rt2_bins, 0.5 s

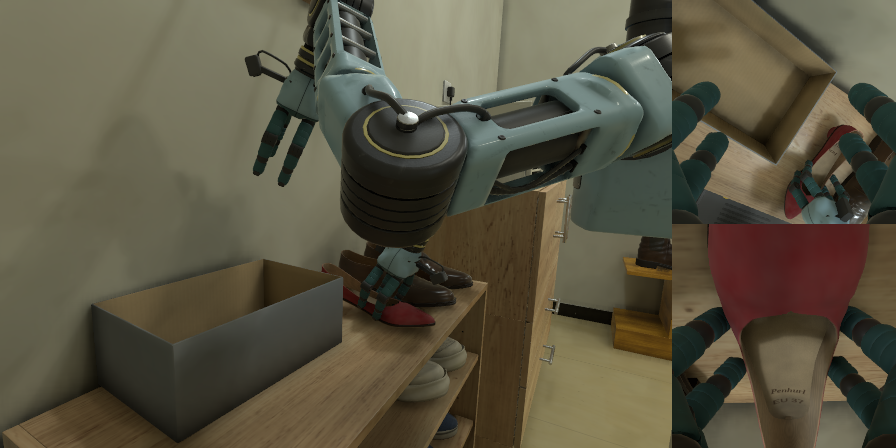R 432 61 652, 40 -2 -92, 4 100 0, 60, tips 19 -38 131, 19 38 131, -19 36 131, -19 -34 131. L 504 278 924, 48 0 -88, 49 -83 26, 77, tips 19 47 131, 19 -46 131, -19 -46 131, -19 46 131. Camera 106 747 934, 52 -84 -17, -85 -53 2

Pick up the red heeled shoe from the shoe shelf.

0 129 130 178 119 128 180 152 128 128 128 128 128 128 128 128 128 128 128 128 126 118 130 105 165 147 79 128 128 128 128 128 128 128 128 128 128 128 128
